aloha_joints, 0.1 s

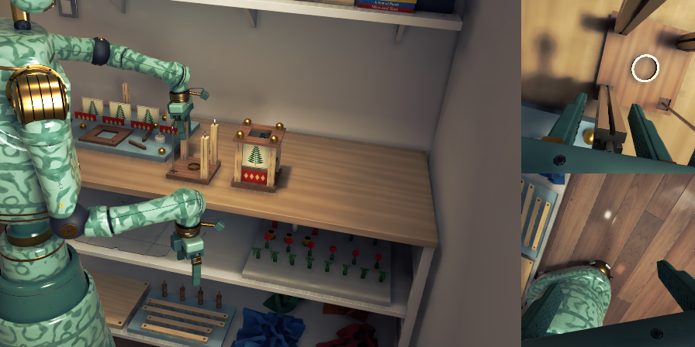R joints 6 -1 11 100 136 123 126, 371 -297 721, 0 0 -100, 0 -100 0, 110. L joints 78 38 -85 87 101 -90 37, 542 195 899, 10 -9 -99, -63 -78 0, 50. Torso joints 346. Base. Camera -17 -1366 1625, 43 77 -47, 89 -46 6
[1.367, 0.665, -1.479, 1.524, 1.767, -1.571, 0.652, 0.45, 0.106, -0.024, 0.197, 1.741, 2.376, 2.146, 2.197, 1.00, 0.346, 0.000, 0.000, 0.000]

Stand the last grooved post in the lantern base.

[1.377, 0.667, -1.479, 1.530, 1.779, -1.583, 0.660, 0.45, 0.106, -0.024, 0.197, 1.740, 2.376, 2.145, 2.197, 1.00, 0.346, 0.000, 0.000, 0.000]
